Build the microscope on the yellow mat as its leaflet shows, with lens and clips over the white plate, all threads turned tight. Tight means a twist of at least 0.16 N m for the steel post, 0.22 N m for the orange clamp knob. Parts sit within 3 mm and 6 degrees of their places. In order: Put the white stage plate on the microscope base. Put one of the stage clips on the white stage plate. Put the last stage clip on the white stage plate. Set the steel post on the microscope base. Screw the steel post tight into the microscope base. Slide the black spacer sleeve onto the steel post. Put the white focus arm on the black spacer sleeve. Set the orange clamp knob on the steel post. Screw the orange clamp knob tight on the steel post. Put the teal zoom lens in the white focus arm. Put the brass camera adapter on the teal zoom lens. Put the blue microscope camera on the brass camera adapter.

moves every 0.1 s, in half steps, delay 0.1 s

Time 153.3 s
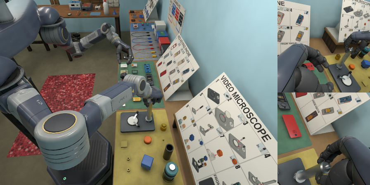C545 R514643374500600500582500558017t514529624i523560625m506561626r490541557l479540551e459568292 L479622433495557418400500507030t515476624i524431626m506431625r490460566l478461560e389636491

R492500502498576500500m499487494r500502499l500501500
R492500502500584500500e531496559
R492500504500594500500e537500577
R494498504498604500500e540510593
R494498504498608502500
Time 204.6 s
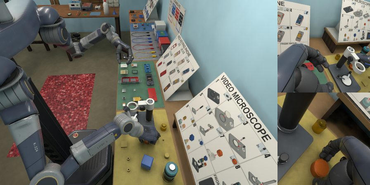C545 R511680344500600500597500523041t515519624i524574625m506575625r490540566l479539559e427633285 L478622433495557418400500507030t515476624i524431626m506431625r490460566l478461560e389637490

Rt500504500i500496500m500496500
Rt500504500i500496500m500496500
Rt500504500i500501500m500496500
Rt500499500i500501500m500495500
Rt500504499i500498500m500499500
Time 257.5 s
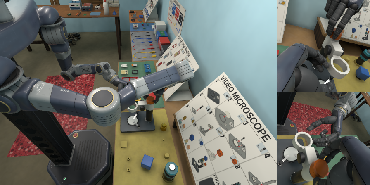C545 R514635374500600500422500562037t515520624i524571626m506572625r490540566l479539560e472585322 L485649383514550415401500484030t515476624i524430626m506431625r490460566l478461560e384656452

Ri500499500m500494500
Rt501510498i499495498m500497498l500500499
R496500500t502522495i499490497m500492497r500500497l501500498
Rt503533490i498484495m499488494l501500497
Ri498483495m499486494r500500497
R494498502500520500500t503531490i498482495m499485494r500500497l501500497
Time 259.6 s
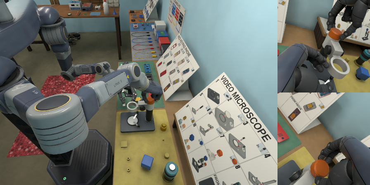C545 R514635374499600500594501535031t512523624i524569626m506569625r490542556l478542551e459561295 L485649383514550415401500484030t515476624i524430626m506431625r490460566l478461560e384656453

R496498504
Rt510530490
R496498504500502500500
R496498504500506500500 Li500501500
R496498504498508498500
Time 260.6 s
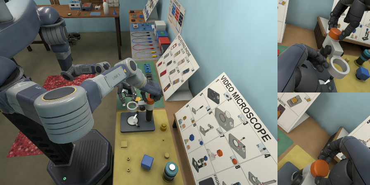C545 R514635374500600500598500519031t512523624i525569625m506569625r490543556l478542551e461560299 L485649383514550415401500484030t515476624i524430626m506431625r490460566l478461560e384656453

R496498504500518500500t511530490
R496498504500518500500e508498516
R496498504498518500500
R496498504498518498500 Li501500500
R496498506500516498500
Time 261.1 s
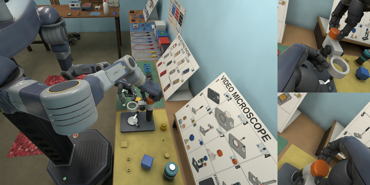C545 R514635374500600500600500501031t514523624i525569625m506569625r490543556l478542551e462559302 L485649383514550415401500484030t515476624i524431625m506431625r490460566l478461560e384656453

R496498504500516500500
R496498504500518500500t511531490i496481494
R496498504498518498500 Li500500501
R496498504498518498500
R496498504500518500500
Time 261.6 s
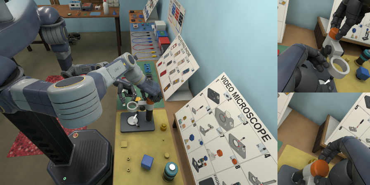C545 R514635374500600500599500488031t515523624i523569626m506570625r490543556l478542551e464559306 L485649383514550415401500484030t515476624i524431625m506431625r490460566l478461560e384656453

R496498504500518500500e506500516
R496498502498518500500
R496498502498518500500
R496498504498518500500
R494498502500518500500
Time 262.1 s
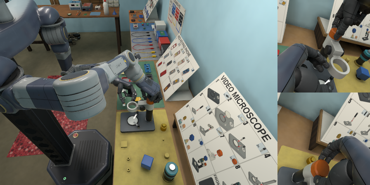C545 R514635374500600500596500472032t515523624i523569625m506570625r490543556l478542551e465559310 L485649383514550415401500484030t515476624i524431626m506431625r490460566l478461560e384656453

R494498502500518500500
R494498500498518500500t504529490i498482494m500482493 Li500499500
R494498500498518500500
R494498500498520500500
R494498500498520500500
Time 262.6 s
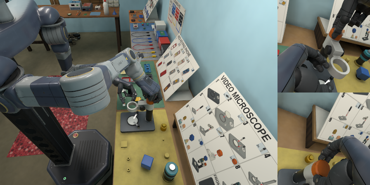C545 R514635374500600500591500458031t516524624i524568625m508571625r490543556l478542551e467560314 L485649383514550415401500484030t515476624i524431625m506431625r490460566l478461560e384656453

R494498500498520500500e506502516
R494498498498518500500
R494498498498514500500 Li500499500
R494498498498510500500
hold
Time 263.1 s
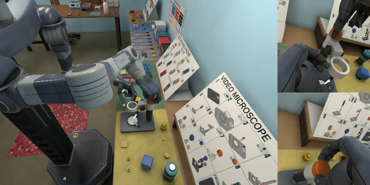C545 R514635374500600500586500448031t514524624i524568625m508572625r490543556l478542551e468560317 L485649383514550415401500484030t515476624i524431625m506431625r490460566l478461560e384656453

hold
R494498498500508500500
R494498498500512500500t510529491m498480493
R494498498498516500500
R494498498498518500500
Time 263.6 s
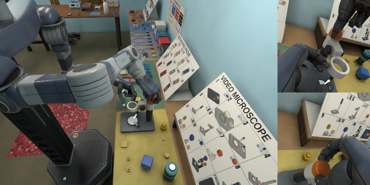C545 R514635374500600501583500444031t514523624i525567625m508572626r490543556l478542551e468561318 L485649383514550415401500484030t515476624i523431625m506431625r490460566l478461560e384656453

R492498498498518500500
R490498496498518502500t502526491i497485495m498479492
R488498496498516502500t496522492
R486498496496512502500t493519493
Rt492519493 Li500501500
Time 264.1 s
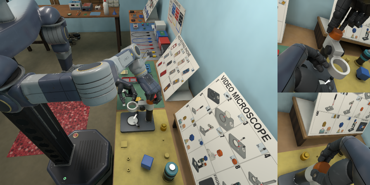C545 R515635375501600501574500433022t526530623i524564625m506571626r490543556l478542551e469562322 L485649383514550415401500484030t515476624i524430625m506431625r490460566l478461560e384656453

R486498496498504502500
Rt491519493m499479491
hold
Rt493515495i499491497m500484494
Rt498505499i500497500m501495499
Rt501500500i500501500m500501500
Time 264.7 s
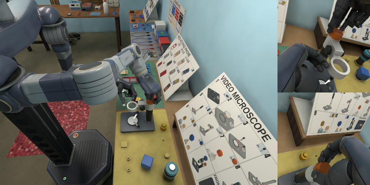C545 R515635375501600501573500432023t525529623i524564625m506571626r490543556l478542551e469562322 L485649383514550415401500484030t515476624i524431625m506431625r490460566l478461560e384656453

Rt500498500i499502500m500502500
Rt499497500i499502499m499502500
Rt498496500i499501499m500503499
Rt493488501i499508499m500508499r500498503l501498502
Rt490486501i499509500m500506500r500497504l501497503
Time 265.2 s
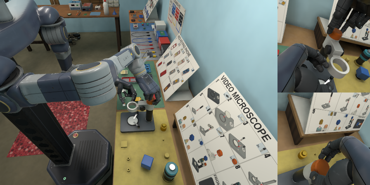C545 R514635374500600500573500432041t523521624i524575625m506579625r490542558l478541552e469562322 L485649383514550415401500484030t515476624i524430626m506431625r490460566l478461560e384656453

R496500502t489489501i499509500m500502500r500498507l500499504
Rt494496500i500503500l500499503 Li501502499
Rt498501500i500499500r500500504l500500502
Rr500500502l500500502
Rr500500502l501500502 Li500501500
Rr500500502
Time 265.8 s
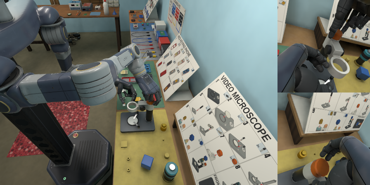C545 R514635374500600500573500432049t515515624i524579625m506579625r490540565l479539557e469562322 L485649383514550415401500484030t515476624i524431625m506431625r490460566l478461560e384656453

Rl500500502
R498500502500496498500t500501500l500500502
R498500502500474498500t500506499i500498500m500497499l500500501e494494480
R498498502500450500500t500501500i500500501m500499500l501500501
R496498500500428500500t500506500i500497500m500497500r500500499e479488434 Li499501500
R496500500500414500500t500498500i500499500m500500501r500500501l500500501
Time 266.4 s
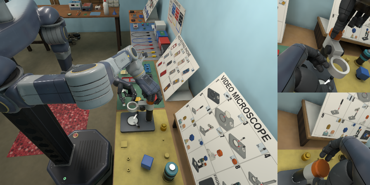C545 R514635374500600500592500461045t515518624i524578626m506577625r490540566l479539559e466559314 L485649383514550415401500484030t515476624i524431625m506431625r490460566l478461560e385656452

R496500502500408500500e469504415
R498500502500410500500i500501500
R498498502500422500500t500499500e471518429 Li500500501
R498498502502438500500r500500499
R498498504502464498500 Li501499501
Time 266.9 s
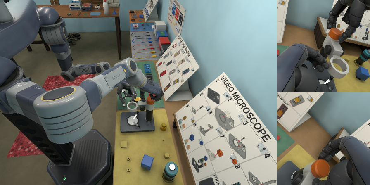C545 R514635374500600499594500535046t515516624i524577625m506577626r490540567l478539560e459561295 L485649383514550415401500484029t515476624i523432626m506431625r490460566l478461560e384656452

hold
R498500502500498500500 Li501498500
Rt500504500i500496500m500495499
Ri500495500m500494499 Li500497500
Rt500504500i500495500
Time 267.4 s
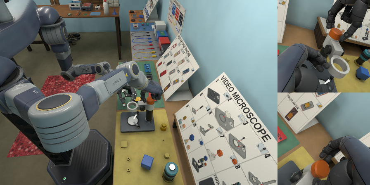C545 R514635374500600500592500540040t515519624i524574625m506574625r490540566l478539560e458562294 L485649383514550415401500484029t515476624i524432626m506431625r490460566l478461560e384656452

Rt500504500i500495500m500496500 Li500497500
Ri500495500m500496500
Rt500498500i500495500m500501500
Rt500505499i500498499m500498499
Rt501518496i499493498m500493497r500500498l500500498
Rt502528492i499488497m500487496r500500497l501500497
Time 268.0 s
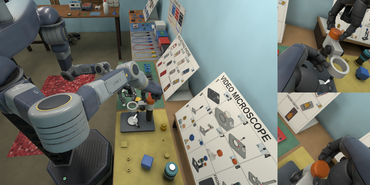C545 R514635374500600500592500540035t515520624i524570625m506571625r490540566l478539560e458562294 L485649383514550415401500484031t515476624i524429625m506431625r490460566l478461560e384656452

Rt502522495i499490498m500490497 Li501500500
Ri499489497m500490497r500500497l501501497 Li501501500
R498500504500504500500r500500497e502500502
R496500502500508500500l501500498e502496506
R496500502500512500500r500500497l500500498 Li500502500
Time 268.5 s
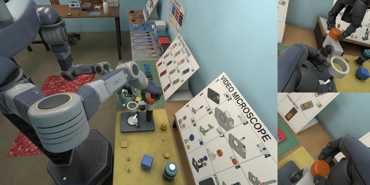C545 R514635374500600500592500538032t515522624i524569625m506570625r490540561l479540555e459561295 L485649383514550415401500484031t515476624i524429625m506431625r490460566l478461560e384656452

R498500502500514500500
R498500502500514500500i498491498r500501497l500500498 Li499502500
R496500502500514500500t504524493i498489497m499488496l500501498
R496500502500516500500t505527492i498488497m499486496
R498500500500516500500t506530490i498486496m499485495r499501498l500501498
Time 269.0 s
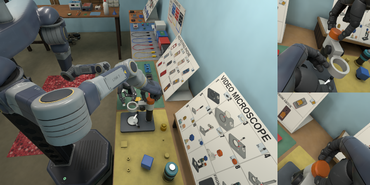C545 R514635374500600500596500526032t513523624i524568625m506571625r490541558l479540553e460560297 L485649383514550415401500484030t515476624i524430626m506431625r490460566l478461560e384657452

R498500500498516500500 Li500501499
R498500500498516500500t507530490m499484494r499501499l500501499
R498500500500516500500t508529490r500502499
R498500498500516500500e506498512
R498500498500514500500
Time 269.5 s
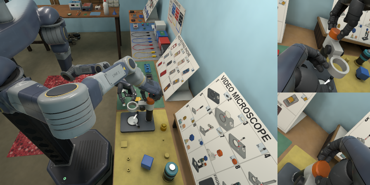C545 R514635375500600500599500512031t512524624i525567625m506572625r490543556l478542551e461560300 L485649383514550415401500484029t515476624i524432625m506431625r490460566l478461560e384656452

R498500498498512500500t510529491 Li500499501
hold
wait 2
Rt508522494i497491498m500487496
Rt502508499i499497500m500495499 Li501498501
Rt500499500i500501500m500501500
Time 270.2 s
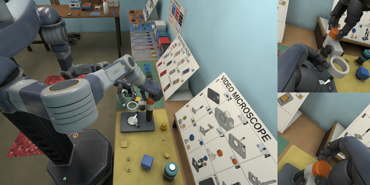C545 R514635374500600500600500507032t513523624i525568625m506572625r490543556l478542551e462559302 L485649383514550415401500484029t515476624i524432626m506431625r490460566l478461560e384656452

Rt500498500i500502500m500502500
R498500498500502500500t500497500i500503500m500503500
Rt500496500i500503500m500504500 Li500497500
Rt501492500i499509500m500506500r500498504l501498502
R496500504t502494500m500503500l501497503
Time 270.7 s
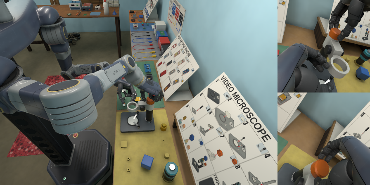C545 R514635374500600500600500506042t513518624i525573625m506577625r490543556l478541551e462559301 L485649383514550415401500484030t515476624i524431626m506431625r490460566l478461560e384656453

Rt502497500i499505500r500498507l500499504
Ri499501500m501500500r500500504l500499503
Rr500500503 Li501497500
Rr500500502l500500502
Rr500500502l500500502
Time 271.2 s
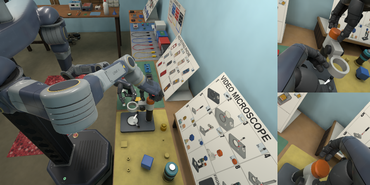C545 R514635374500600500600500506049t515515624i524578625m507579625r490541563l478539556e462559302 L485649383514550415401500484031t515476624i524429625m506431625r490460566l478461560e384656452

Rr500500502
Rr500500502l501500502
R498498502 Li500501500
R498486502r500499501l501500502 L496502508
R498472500t500496500i500504500m500504500 L496502516i499502500
R496456496502504498500t500491500i500510500m500510500e492504482 L494500526
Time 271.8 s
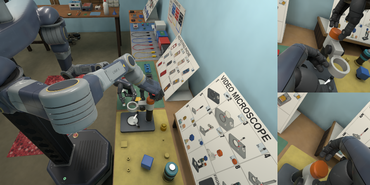C545 R514631374500600500600500506052t515513624i524580625m507581625r490540566l479539559e461558301 L485649385514550415401500484030t515476624i524430625m506431625r490460566l478461560e384656453

R496448486504510494500e491524466 L493498534
R497478454512528486500e483542446 L493494538500502500500i500501500
R497518424522546480500e473544438 L495488542500504500500
R498534412526554476500 L497478548502506500500
R497534416524554474500 L495468552504508500500
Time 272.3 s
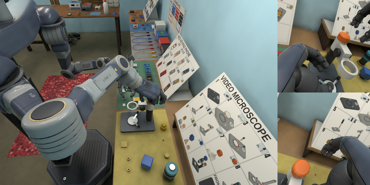C545 R514630357519597514594486469067t515506624i524588625m507589625r490540566l479539559e455566287 L485645396511551415401500487030t515476624i524431625m506431625r490460566l478461560e383655455

R497528436520542480500 L493470544504508500500e526518390
R497522454514532486500 L491484536502506500500e535512341
R497520460512528488500 L491488530500506500500e551494321
R497518458512526486500 L491482530500506500500e562484373
R497524446514534484500e480538476 L493474538504506500500e579480423
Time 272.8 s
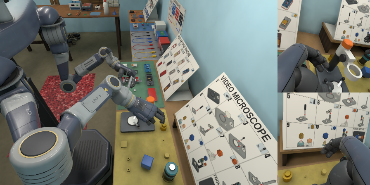C545 R515636344536591519580480443067t515506624i524588625m507589625r490540566l479539559e450576279 L484639404507552415400500492030t515476624i524431625m506431625r490460566l478461560e393656422

R497532432520546480500e476554474 L495466552504508500500
R497536422524552476500e468566471 L497460562504510500500
R497538418524554474500e466570475 L497458562504512500500e612474498
R499536422522552476500e462586481 L497462560504510500500e592480526
R499530430520548478500e452602487 L497466554504508500500e567486543
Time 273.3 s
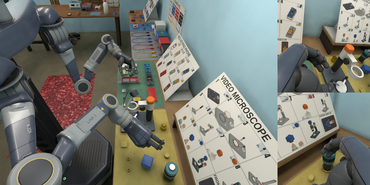C545 R516645321565575513536485408067t515506624i524588625m507589625r490540566l479539559e441594273 L483628421499556417400501502030t515476624i524431625m506431625r490460566l478461560e419650418

R497530434520544478500e444614497 L497468550502508500500e539498569
R497530432522546476500e436620511 L497472544502508500500e519506584
R499530436520544478500e440612525 L495480536e507506574
R499524452514534484500e455584529 L496486526500504500500e503502550
R498514472508520490500e474552524 L498492516e504498528
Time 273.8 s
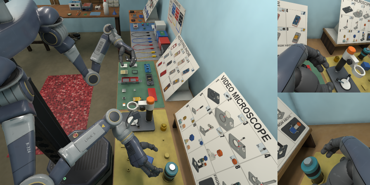C545 R517652305578562499500498400067t515506624i524588625m507589625r490540566l479539559e426623276 L483622429494558418400500508030t515476624i524431625m506431625r490460566l478461560e425651437

R498504488504510496500e490524512 Le502500510
hold
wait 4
R498500504
hold
hold
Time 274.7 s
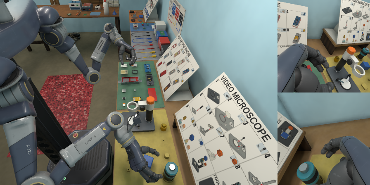C545 R517652303579561497495500400067t515506624i524588625m507589625r490540566l479539559e425626278 L483622430494557418400501508030t515476624i524431625m506431625r490460566l478461560e424651438

R504504502e502506506
R514512500e502516514
R524520498e504524522
R532526499e506528528
R536530501e509528532
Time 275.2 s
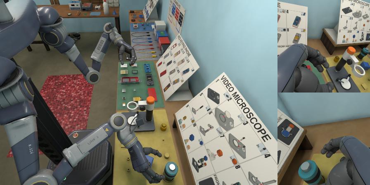C545 R522656303579561496495500400067t515506624i524588625m507589625r490540566l479539559e425631282 L483622430494557418400501508030t515476624i524431625m506431625r490460566l478461560e424651438

R534528501
R526522500
R518516500
R512510500
R510506502
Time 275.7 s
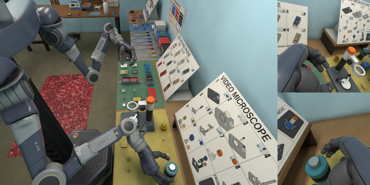C545 R530663302579561497496500400067t515506624i524588625m507589625r490540566l479539559e428633286 L483622430494557418400501508030t515476624i524431625m506431625r490460566l478461560e424651438

R504504500
hold
hold
Rt500506500i500496500m500496500
Rt500507500i500495500m500495500
Ri500495500m500495500
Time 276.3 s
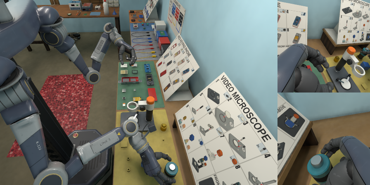C545 R531663302579561497495500400061t515510624i524585625m507586625r490540566l479539559e429633287 L483622430494557418400501508030t515476624i524431625m506431625r490460566l478461560e424651438

Rt500505500i500495500m500495500
R498498502t500504500i500495500m500495500
Rt500504500i500495500m500495500
Rt500504500i500495500m500495500
Ri500495500m500495500
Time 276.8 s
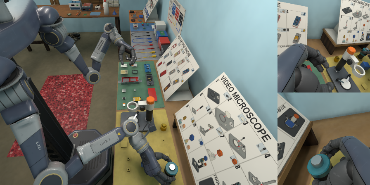C545 R531663302579561497495500400048t515516624i524578625m507579625r490540566l479539559e429633287 L483622430494557418400501508030t515476624i524431625m506431625r490460566l478461560e424651438

Rt500499500i500495500m500495500
Rt501505500i500498500m500497499
Rt501518497i499493499m499493498r500501498l500500498
Rt503531493i498488498m499488496r500500497
Rt503532492i498486497m499486496l501500497
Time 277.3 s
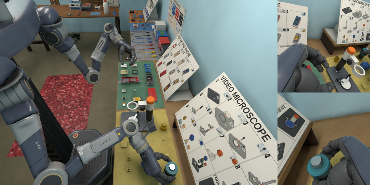C545 R531663302579561497495500400044t515517624i524576625m506576625r490540565l479539559e429633287 L483622430494557418400501508030t515476624i524431625m506431625r490460566l478461560e424651438

Rt503532491i498483496m500483495r500500497
Rr500500497l501501497
hold
Rr500500497l500500498
Rl500500498
hold
Rt502531491r500501498l500501498
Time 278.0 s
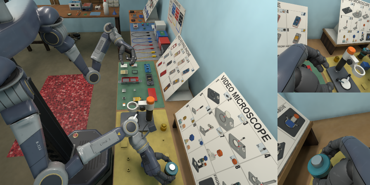C545 R531663302579561497496500400043t515518624i523576625m506576625r491541558l479541552e429633287 L483622430494557418400501508030t515476624i524431625m506431625r490460566l478461560e424651438

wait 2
R496486500r499501498l500501499
R496470502
R494450508498496500500e510484490
R486436522500492500500e510480486
R471434546500486498500i499484497r500502499e502486486
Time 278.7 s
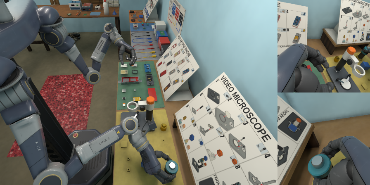C545 R530656303579561498498500400042t514518624i523575625m506576625r490542556l478542551e429631284 L483622430494557418400501508030t515476624i524431625m506431625r490460566l478461560e424651438

R457440569500478498500e496492490
R451444581500474500500e496494492
R449446581500474500500e502492494
R451446581498472500500e508490496
R451446583498472500500e516490500
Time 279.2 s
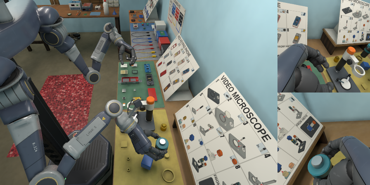C545 R519640323578561515519500402042t514518624i524575625m507576625r490543556l478542551e429628282 L483622430494557418400501508030t515476624i524431625m506431625r490460566l478461560e424651438

R451446583500472500500e522488506
R453444583500472500500e528488508
R453444583500474500500e538486515
R451444583500474498500t505532491e544484521
R451444583500472498500e546482527
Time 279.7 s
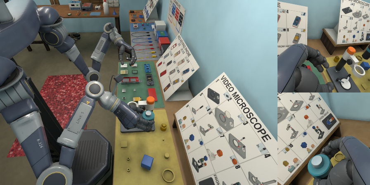C545 R504624348571561536545500411042t514518624i524575625m507576625r490543556l478542551e439625287 L483622430494557418400501508030t515476624i524431625m506431625r490460566l478461560e424651438

R451446583500472500500e549482533
R453446585500472500500e553478541
R455454581500472500500e547480541
R465496561500472500500e504502506
R477538538500472500500e457526465
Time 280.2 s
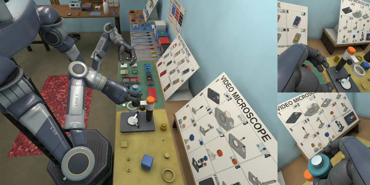C545 R493613368560561552566500424042t515518624i524575625m507576625r490543556l478542551e452620297 L483622430494557418400501508030t515476624i524431625m506431625r490460566l478461560e424651438

R488548516502480500500e443528453 L496498500
R494536504502488500500
R496518502500494500500
hold
hold
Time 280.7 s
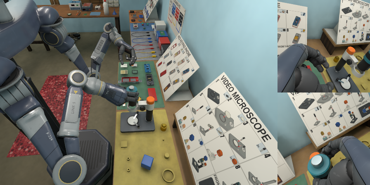C545 R491622371552561560575500434042t515518624i524575625m507576625r490543556l478542551e444624291 L483621430494557418400501508030t515476624i524431625m506431625r490460566l478461560e424651438

hold
R498506502500500502500
R496516502
R496520504498500502500
R496520504
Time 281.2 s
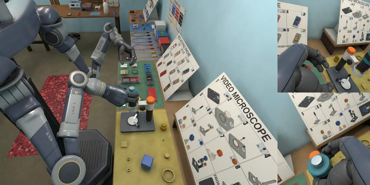C545 R491625371551562559575501434042t515518624i524575625m507576625r490543556l478542551e442626290 L483621430494557418400501508030t515476624i524431625m506431625r490460566l478461560e424651438

R498520504
R498522502e480504484
R496530502e476504482
R496538502e472508482
R496536502e474506484
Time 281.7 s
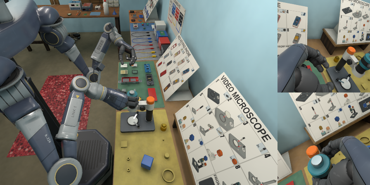C545 R491632372551562559575501434042t515518624i524575625m507576625r490543556l478542551e438628288 L483621430494557418400501508030t515476624i524431625m506431625r490460566l478461560e424651438

R498530502e478504486
R498522502e484502490
R496516502e488500490
R496508502
hold
